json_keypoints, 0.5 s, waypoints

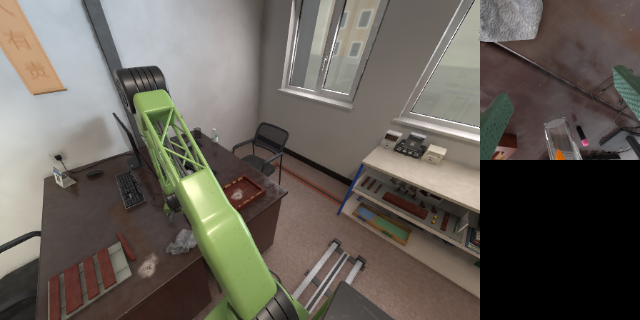R 699 -71 151, 37 -4 -93, 61 76 21, 104. Base. Camera 2 132 979, 58 -58 -58, -71 -71 0
{"arm": {"points": [654.3, -66.1, 261.8, 661.2, -118.4, 137.4, 736.9, -23.7, 163.6]}, "base": [0.0, 0.0, 0.000]}

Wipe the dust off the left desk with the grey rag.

{"arm": {"points": [581.7, -32.0, 188.2, 620.0, -96.1, 75.7, 634.4, 27.0, 78.7]}, "base": [-0.1, 0.0, 0.000]}
